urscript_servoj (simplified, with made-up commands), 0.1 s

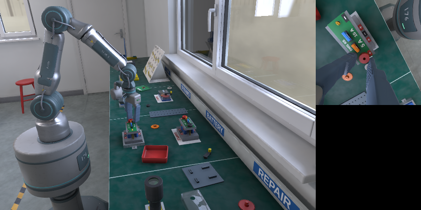R joints -7 13 126 5 45 -49, 420 66 93, -6 5 -100, -79 61 8, 31. Torso joints 64. Base. Camera 647 -1026 629, -7 92 -39, 100 5 -5
servoj([-0.1293, 0.2258, 2.1928, 0.0867, 0.7794, -0.8476])
rq_move(168)
set_torso([0.064])
set_base([0.000, 0.000, 0.0000])

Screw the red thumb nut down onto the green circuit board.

servoj([-0.1275, 0.2250, 2.1953, 0.0891, 0.7771, -0.8582])
rq_move(143)
set_base([0.000, 0.000, -0.0003])
